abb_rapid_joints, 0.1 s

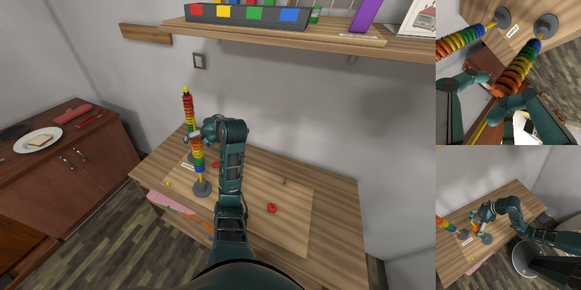R joints -20 38 120 20 -96 -148, 509 286 388, 6 62 -78, -95 -20 -24, 65, tips 0 -45 145, -19 -11 99, -48 28 153. Torso joints 713. Base. Head 23 45. Camera 105 33 831, 65 28 -70, 40 -92 0
MoveAbsJ [-20.2,38.3,119.6,20.1,-95.8,-147.8], vmax, fine, tool0;
g_MoveTo 64.8;
Set_thumb [0.0,-44.6,144.8];
Set_index [-18.6,-10.8,99.2];
Set_middle [-48.5,28.0,152.6];
Set_torso [712.7];
Set_base [0.0,0.0,0.0];
Set_head [23.4,44.7];

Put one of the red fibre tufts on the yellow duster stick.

MoveAbsJ [-19.1,37.8,121.0,21.0,-96.8,-147.8], vmax, fine, tool0;
g_MoveTo 63.7;
Set_thumb [0.0,-43.0,144.1];
Set_index [-18.3,-11.1,99.2];
Set_middle [-47.9,28.2,152.6];
